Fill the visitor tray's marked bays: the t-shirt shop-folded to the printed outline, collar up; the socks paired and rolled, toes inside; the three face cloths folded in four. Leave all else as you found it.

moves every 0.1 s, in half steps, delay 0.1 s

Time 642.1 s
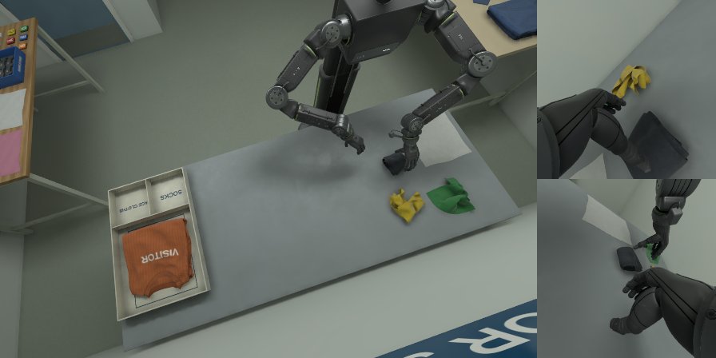C570 R588772389500600500596500471046t513511604i518569606m503568605r490569602l477571592e497710418 L643775370499600500473499596081t512512603i518410604m503409605r489410602l477415587e692696432

Lt499515488m501486490r500482488l498485488
Li500489491m501489491r500487490l498485486
Li500496495m500493494r500491492l499491491
Lt501502498
Li500500499l499497496
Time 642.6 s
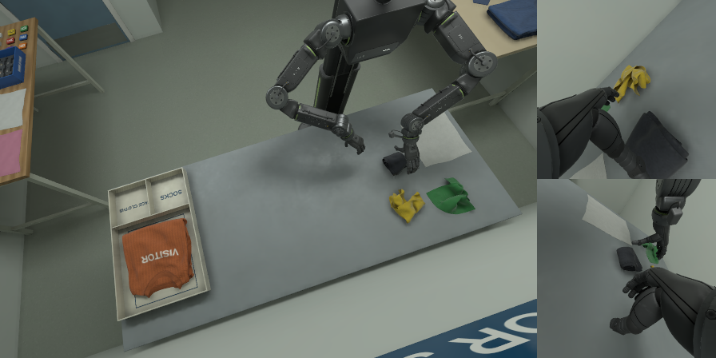C570 R588772389500600500596500471046t513511604i518569606m503568605r490569602l477571592e497710418 L643775370499600500473499596081t512531590i518390590m503390592r489390588l475397573e692696432

L500502504498498500500l499498497
L501508510498496500500
L500516518500492500500
L500524524500488500500
L500530524500486500500e490520499
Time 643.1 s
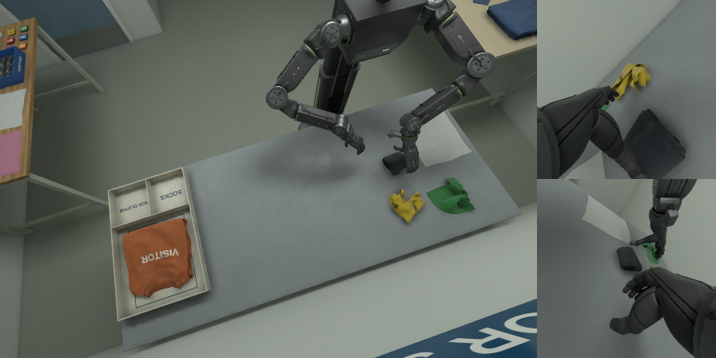C570 R588772389500600500596500471046t513511604i518569606m503568605r490569602l477571592e497710418 L643777371499600500470500595081t513531589i518390590m503390591r489389587l475397572e692697433

L500538520500486498500
L499542514500488498500
L499546508500492500500
L501546506500494500500
L500544504
